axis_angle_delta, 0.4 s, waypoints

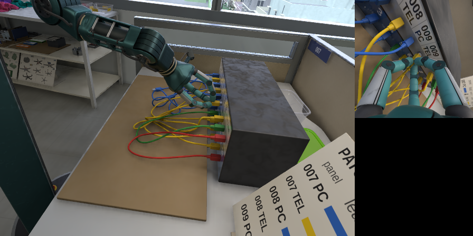R 394 -293 116, 60 -56 -57, -38 -83 41, 5, tips 0 -11 152, 9 5 151, -10 6 152. Base. Camera -40 -687 442, 52 64 -57, 81 -59 7

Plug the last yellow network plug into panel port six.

position: 0.3 -0.2 0.0; rotation: 0.68 0.74 -0.01 0.5; gripper: 0.0; thumb: 0.0 1.5 -0.8; index: -1.5 -0.9 -1.0; middle: 1.8 -1.1 -1.2
base: 0.0 0.0 0.0
